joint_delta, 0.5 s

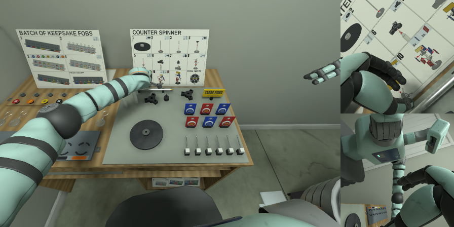R joints 91 112 -89 89 -58 136 3, 313 -411 351, 14 58 -80, -56 71 43, 81, tips 13 -10 103, 18 89 104, 3 90 105. L joints 76 16 -68 52 40 -54 78, 689 -14 81, 30 -5 -95, -94 15 -30, 21, tips 13 -22 105, 20 -56 105, 5 -56 105. Torso joints 291. Base. Head -10 48. Camera 111 -17 552, 60 -12 -79, -18 -98 1

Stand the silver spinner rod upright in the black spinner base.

R500499500499500501499500t500500500i500500500m500500500 L491470490431471567481501t500500500i500500500m500500500 B500500500
